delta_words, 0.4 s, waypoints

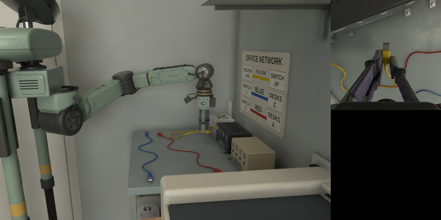R 160 354 1113, 0 100 0, -23 0 -97, 14. Base. Camera 441, 0 23 97, 100 2 0

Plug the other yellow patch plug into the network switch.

R right 12 down 6 away 57 ccw 16 close 14
